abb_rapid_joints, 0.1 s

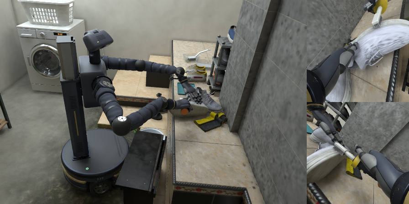R joints 62 86 -65 123 31 -36 63, 561 -351 772, 53 6 -85, 84 6 53, 0, tips 65 97 78, 21 43 88, 5 38 83, -11 38 77, -29 42 69. L joints 86 -8 -79 36 102 -54 -31, 658 -170 721, 0 -16 -99, -38 91 -15, 30, tips 55 -104 75, 26 -144 96, 4 -153 102, -18 -145 98, -40 -123 85. Torso joints 402. Base. Camera -44 -1403 1564, 29 80 -53, 95 -30 6
T_ROB_R: MoveAbsJ [61.8,85.7,-64.9,122.7,31.3,-36.2,63.0], vmax, fine, tool0;
T_ROB_R: g_MoveTo 0.0;
T_ROB_R: Set_thumb [64.9,96.5,77.8];
T_ROB_R: Set_index [21.0,42.9,88.3];
T_ROB_R: Set_middle [4.6,38.4,82.7];
T_ROB_R: Set_ring [-11.2,37.8,77.5];
T_ROB_R: Set_little [-28.7,42.4,68.5];
T_ROB_L: MoveAbsJ [85.7,-8.1,-78.6,35.7,102.5,-54.1,-30.8], vmax, fine, tool0;
T_ROB_L: g_MoveTo 29.8;
T_ROB_L: Set_thumb [55.1,-103.7,74.6];
T_ROB_L: Set_index [26.5,-144.0,96.3];
T_ROB_L: Set_middle [4.2,-153.0,102.3];
T_ROB_L: Set_ring [-17.9,-145.1,97.6];
T_ROB_L: Set_little [-39.8,-122.7,85.0];
Set_torso [402.0];
Set_base [0.0,0.0,0.0];

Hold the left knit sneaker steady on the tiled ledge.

T_ROB_R: MoveAbsJ [58.2,88.2,-65.5,125.7,15.9,-33.1,75.4], vmax, fine, tool0;
T_ROB_R: Set_thumb [64.1,95.4,80.0];
T_ROB_R: Set_index [21.0,41.7,82.6];
T_ROB_R: Set_middle [4.6,38.4,74.5];
T_ROB_R: Set_ring [-11.2,37.7,71.3];
T_ROB_R: Set_little [-28.8,41.8,67.1];
T_ROB_L: MoveAbsJ [85.9,-9.8,-79.2,32.5,102.3,-56.1,-31.5], vmax, fine, tool0;
T_ROB_L: g_MoveTo 15.0;
T_ROB_L: Set_thumb [55.8,-103.8,74.7];
T_ROB_L: Set_index [26.0,-133.0,107.2];
T_ROB_L: Set_middle [3.3,-148.9,106.6];
T_ROB_L: Set_ring [-17.8,-145.2,97.5];
T_ROB_L: Set_little [-39.8,-122.7,84.9];
